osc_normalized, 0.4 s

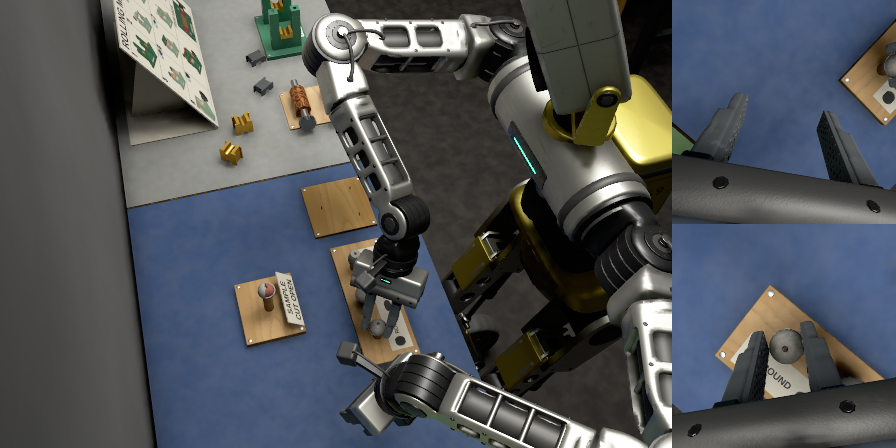R 364 88 53, 27 33 -91, 76 -65 0, 28. L 433 225 116, 21 -36 -91, -87 -50 0, 60. Base. Camera 587 595 1119, -17 -55 -82, -96 29 0

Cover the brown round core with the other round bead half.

[0.000, 0.001, 0.038, 0.000, 0.000, 0.000, 0.26, 0.000, 0.000, 0.000, 0.000, 0.000, 0.000, -0.10, 0.000, 0.000, 0.000]
